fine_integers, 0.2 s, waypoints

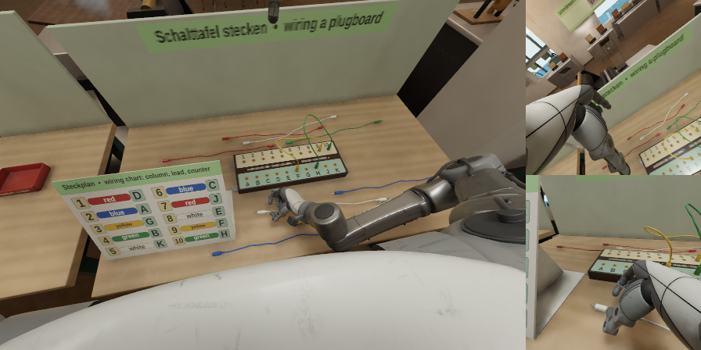R 362 -85 850, 4 57 -82, 100 -7 0, 12, tips 16 30 122, 18 71 124, 7 47 80, -11 44 71. L 553 -106 1361, 0 0 -100, -100 0 0, 73, tips 9 10 133, 16 -112 134, 6 -47 80, -11 -44 71. Base. Head -10 59. Camera 122 -14 1497, 50 -9 -86, -18 -98 0
36213,-8457,85044,-19476,-18105,-6169,1220,1634,3048,12249,1819,7081,12358,650,4693,7993,-1086,4355,7095,55269,-10591,136061,22222,-22206,-49,7348,874,1011,13301,1640,-11220,13402,649,-4694,8028,-1052,-4359,7128,0,0,0,-1807,10305

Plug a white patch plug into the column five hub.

36421,-7609,84120,-19476,-18106,-6170,1254,1578,3012,12247,1788,7103,12348,647,4707,8018,-1088,4370,7114,55268,-10606,136063,22221,-22204,-45,7381,877,992,13309,1627,-11252,13476,657,-4747,8056,-1038,-4313,7177,-2,14,-1,-1814,10302
